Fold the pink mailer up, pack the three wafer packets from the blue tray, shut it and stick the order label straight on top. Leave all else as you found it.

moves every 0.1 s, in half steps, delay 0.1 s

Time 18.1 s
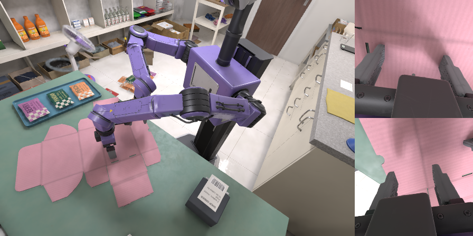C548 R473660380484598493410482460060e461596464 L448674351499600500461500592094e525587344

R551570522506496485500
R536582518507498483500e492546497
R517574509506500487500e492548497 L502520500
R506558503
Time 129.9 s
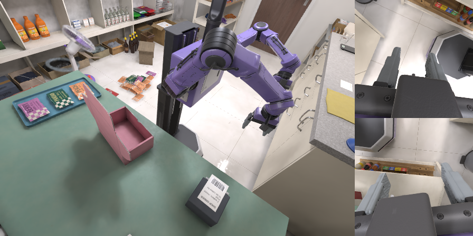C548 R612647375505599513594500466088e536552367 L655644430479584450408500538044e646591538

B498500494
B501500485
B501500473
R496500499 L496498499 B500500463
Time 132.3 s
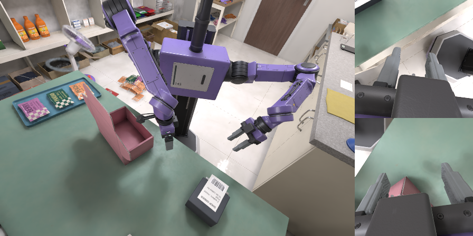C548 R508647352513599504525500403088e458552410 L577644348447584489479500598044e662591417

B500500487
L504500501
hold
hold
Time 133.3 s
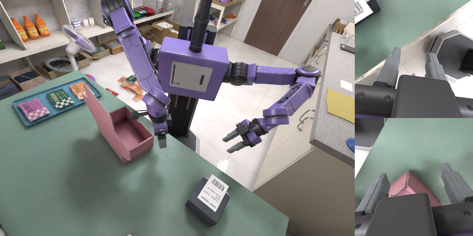C548 R503647353513599503521500402088e456552413 L573644346446584491483500599044e660591412

R391486572501524504500
R380486582501526504500
R384486583501526504500
R392488578504524503500e390522596
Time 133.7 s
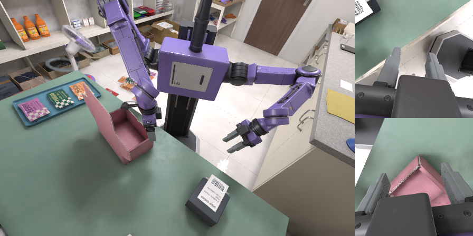C548 R488646363512599501509500400088e447549428 L573644346446584491483500599044e660591412

R397490575504524503500e329584584
R397494573504522503500e282654575
R394498570501524504500e280716572
R390506568501524506500
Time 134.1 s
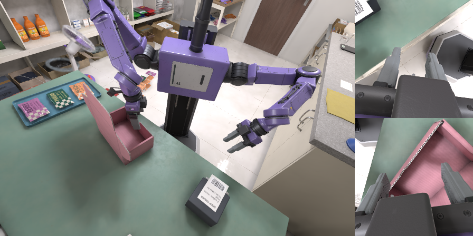C548 R475644373512599502499502400088e428557438 L573644346446584491483500599044e660591412

R390512568501526508500
R390518569501526508500
R387522573501526508500e467790570
R381524574501526508500e505736586
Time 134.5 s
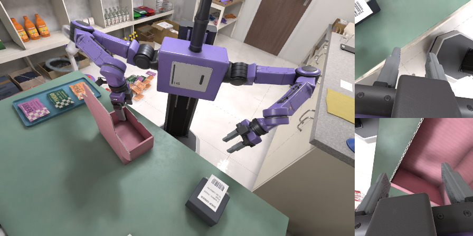C548 R459645384511599501486502401088e401599449 L573644346446584491483500599044e660591412

R374526579501528508500e531662608
R369526582503530509500e540596628
R369526586503530509500e547552637
R368524588505530509500e551522638
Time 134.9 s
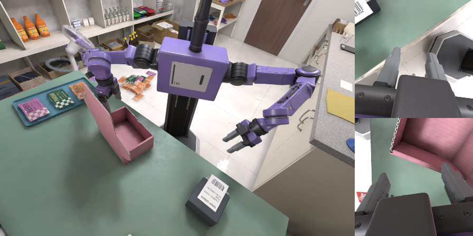C548 R441648395509600499473501404088e403631463 L573644346446584491483500599044e660591412

R370524589505530509500e554506628
R370522589505528509500e558496621
R372524589505528507500e558490606
R372522589503528507500e558484594
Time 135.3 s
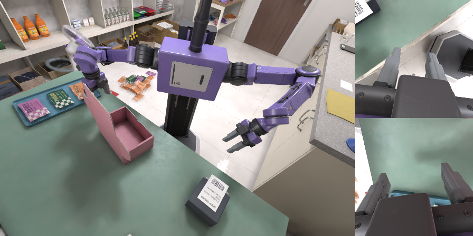C548 R420653409506600498457501410088e414635487 L573644346446584491483500599044e660591412

R372524589503528507500e554482580
R372522589503528507500e549478571
R372524589503528507500e543474560
R372522589503528507500e535476546
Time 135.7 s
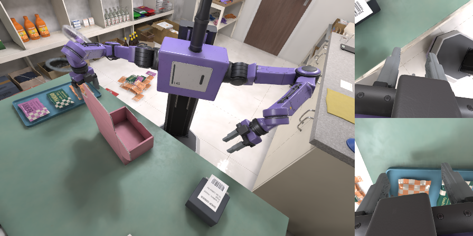C548 R401656422503600499445501417088e421632498 L573644346446584491483500599044e660591412

R374522589503528507500
R399518573503522505500
R434512548501516504500
hold
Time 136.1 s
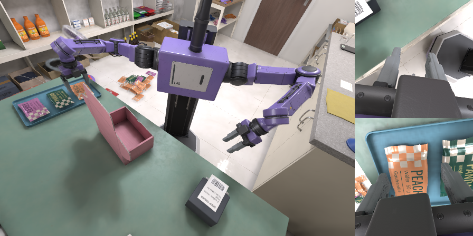C548 R385659433501600499435500424088e424631502 L573644346446584491483500599044e660591412

hold
hold
hold
hold
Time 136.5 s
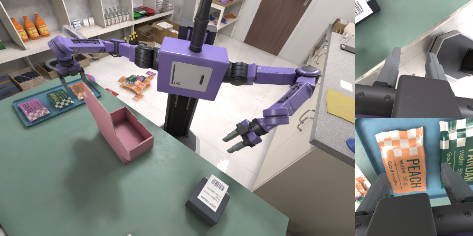C548 R381660435500600500432500427088e425631502 L573644346446584491483500599044e660591412

hold
hold
R500498500
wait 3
R507526519500506500506
R513552534500512500500
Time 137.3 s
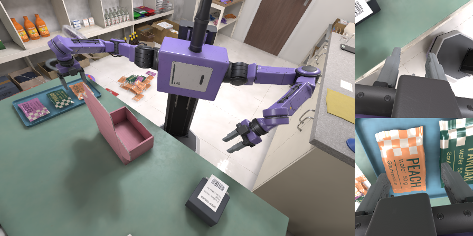C548 R381660435500600500432500427088e425631502 L573644346446584491483500599044e660591412

R512568536e547534526
R508566526500508500500
R504558511
R501550504e515518504
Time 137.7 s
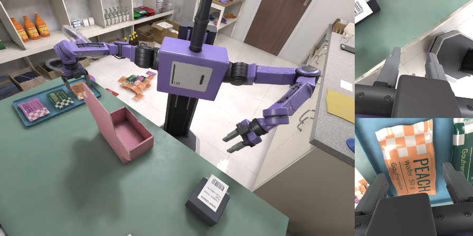C548 R382669440500600500428500430094e431637505 L573644346446584491483500599044e660591412

R500536500e508510501
hold
hold
hold
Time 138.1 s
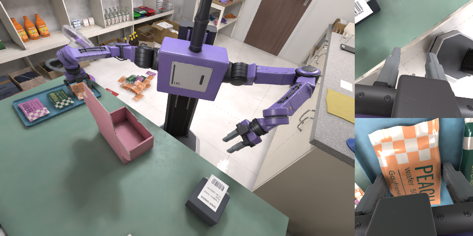C548 R382674440500600500428500431093e432638505 L573644346446584491483500599044e660591412

hold
R500502500
R500500500
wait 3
R502500500500500500460
R502500500500500500460
